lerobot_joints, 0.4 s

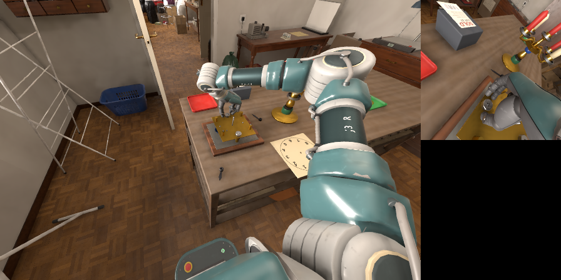R joints 107 43 -115 92 -108 98 -53, 581 -279 934, 0 0 -100, 17 -99 0, 33, tips 15 22 125, 24 71 126, 6 71 125, -10 41 66, -21 39 59. Torso joints 636. Base. Head -20 50. Camera 126 -30 1353, 60 -22 -77, -34 -94 0
{"j1.pos": 106.8, "j2.pos": 43.0, "j3.pos": -115.4, "j4.pos": 92.5, "j5.pos": -107.8, "j6.pos": 98.3, "j7.pos": -52.9, "grip.pos": 34, "thumb_x.pos": 14.6, "thumb_y.pos": 22.5, "thumb_z.pos": 124.7, "index_x.pos": 24.0, "index_y.pos": 70.6, "index_z.pos": 125.8, "middle_x.pos": 6.2, "middle_y.pos": 70.6, "middle_z.pos": 125.3, "ring_x.pos": -9.5, "ring_y.pos": 40.5, "ring_z.pos": 66.3, "little_x.pos": -21.0, "little_y.pos": 38.9, "little_z.pos": 59.4, "t1.pos": 636.5, "forward.pos": 0.0, "left.pos": 0.0, "turn_left.pos": 0.0, "pan.pos": -19.9, "tilt.pos": 50.1}

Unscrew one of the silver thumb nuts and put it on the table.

{"j1.pos": 103.8, "j2.pos": 31.0, "j3.pos": -118.5, "j4.pos": 65.9, "j5.pos": -82.9, "j6.pos": 111.2, "j7.pos": -21.5, "grip.pos": 35, "thumb_x.pos": 14.7, "thumb_y.pos": 21.8, "thumb_z.pos": 124.6, "index_x.pos": 24.0, "index_y.pos": 70.7, "index_z.pos": 125.8, "middle_x.pos": 6.2, "middle_y.pos": 70.2, "middle_z.pos": 125.2, "ring_x.pos": -9.6, "ring_y.pos": 40.5, "ring_z.pos": 65.6, "little_x.pos": -20.9, "little_y.pos": 39.5, "little_z.pos": 58.6, "t1.pos": 636.3, "forward.pos": -0.1, "left.pos": 0.0, "turn_left.pos": 0.0, "pan.pos": -19.9, "tilt.pos": 50.0}
